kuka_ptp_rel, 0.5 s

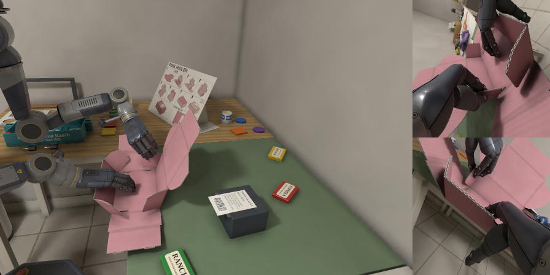R joints -34 -8 -15 90 -46 -39 57, 395 50 -7, 32 13 -94, 90 26 34, 96, tips 15 -12 123, 21 107 124, 4 110 124, -13 107 121, -28 104 102. L joints 15 12 0 88 49 -82 -111, 499 171 63, 52 -7 -85, -5 99 -11, 0, tips 16 -39 124, 22 -50 125, 4 -53 126, -13 -55 122, -28 -49 109. Torso joints 621. Base. Camera 579 -648 554, 14 88 -45, 99 -14 4

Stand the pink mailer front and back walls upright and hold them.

R: GRIP(89.7)
R: SET_middle({middle_x 0.0, middle_y -3.1, middle_z 1.1})
L: PTP_REL {A1 3.27, A2 16.42, A3 0.99, A4 -22.84, A5 6.27, A6 -13.84, A7 -4.39}
L: SET_thumb({thumb_x 0.2, thumb_y 1.0, thumb_z 1.1})
